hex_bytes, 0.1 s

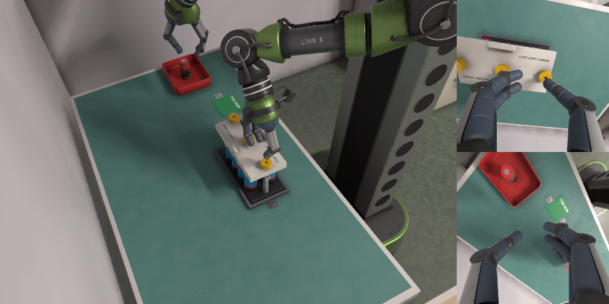R -149 656 932, 0 100 0, 99 0 -12, 34, tips 0 -26 145, 12 25 147, -12 25 147. L 34 695 600, 0 100 0, 48 0 -88, 33, tips 0 26 145, 12 -25 147, -12 -25 147. Base. Camera 1557, -4 76 64, 100 6 0

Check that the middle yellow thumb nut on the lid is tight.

800800800800800800BBA800800800800800800800800800806764826800800800BB2800800800800800800800800800800800800
